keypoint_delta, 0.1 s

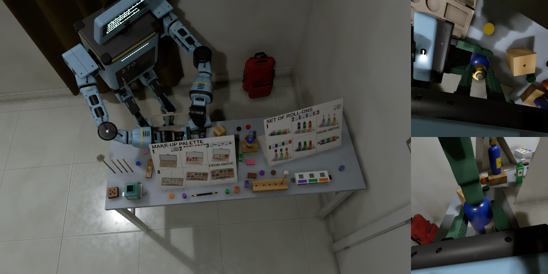R -125 1537 799, 97 21 12, 13 0 -99, 41. L -130 1488 797, 0 100 -1, 97 0 26, 24. Base. Camera 1605, -6 89 46, 100 7 0

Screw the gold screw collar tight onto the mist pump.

R500500500501500489499500509 L499501499518500498486500506 B500500500
